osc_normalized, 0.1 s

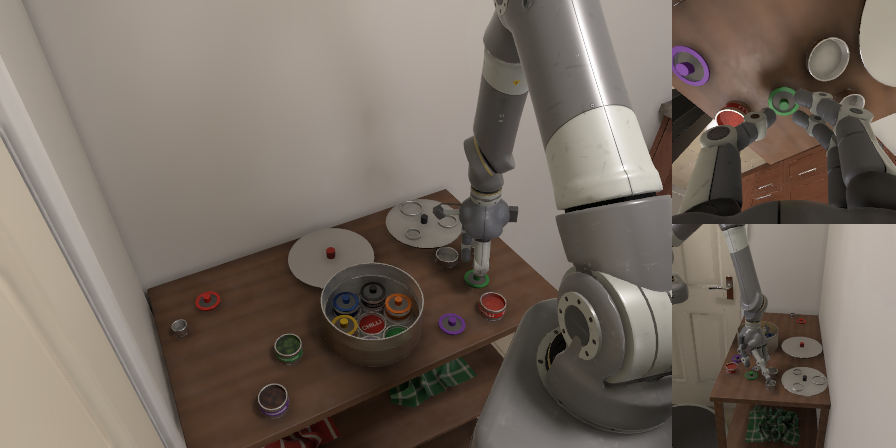R 310 -399 62, -7 -2 -100, 33 -94 0, 21, tips 0 -23 176, 30 21 178, 0 22 178, -30 125 157. Base. Camera 125 445 870, 42 -64 -64, -85 -52 -4

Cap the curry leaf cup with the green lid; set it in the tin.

[0.000, 0.001, -0.049, 0.000, 0.000, 0.000, 0.71, 0.000, 0.000, 0.000, 0.000, 0.000, 0.000, 0.000, 0.000, 0.000, 0.000, 0.000, 0.000, 0.000, 0.000, 0.000]
